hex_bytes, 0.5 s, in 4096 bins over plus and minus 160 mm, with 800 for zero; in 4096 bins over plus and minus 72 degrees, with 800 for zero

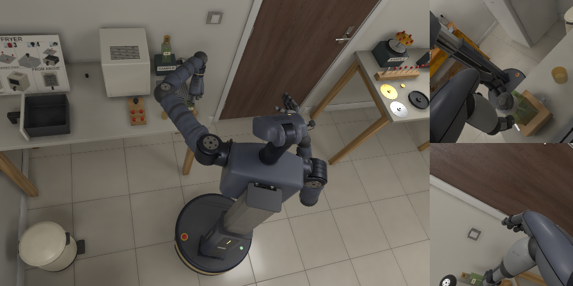R 556 1179 905, -82 -10 57, 56 11 82, 96, tips 15 -12 123, 21 106 124, 4 106 125, -13 107 122, -28 104 102. L 124 1351 988, 0 100 -1, 4 1 100, 45, tips 15 -17 125, 24 -77 126, 6 -77 125, -10 -41 60, -22 -40 55. Base. Camera 2351, 16 87 47, 98 -18 0

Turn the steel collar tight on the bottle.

8008008008008008000008008008008008008008008008008008008008008008008177F97F37F27FD5578878008008008008008008008008008017FF81E7FA80080D800800800
